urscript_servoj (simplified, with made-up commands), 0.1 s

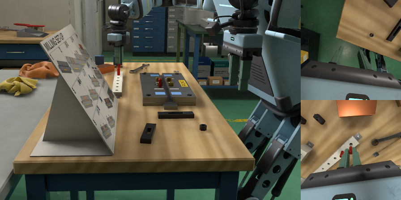R joints 126 61 -113 101 -87 76 -103, 493 -367 73, 0 0 -100, -62 -78 0, 10. L joints 128 95 -94 137 97 -98 42, 301 404 163, 0 0 -100, 0 -100 0, 44. Torso joints 432. Base. Camera 688 1178 375, -20 -93 -30, -98 21 2
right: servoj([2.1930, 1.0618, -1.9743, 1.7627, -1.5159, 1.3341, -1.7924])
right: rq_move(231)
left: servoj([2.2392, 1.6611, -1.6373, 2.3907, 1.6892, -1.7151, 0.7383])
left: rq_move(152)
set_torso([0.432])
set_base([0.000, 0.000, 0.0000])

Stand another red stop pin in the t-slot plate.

right: servoj([2.2282, 1.0566, -1.9498, 1.8171, -1.4982, 1.3812, -1.7362])
right: rq_move(254)
left: servoj([2.2391, 1.6618, -1.6374, 2.3906, 1.6890, -1.7150, 0.7374])
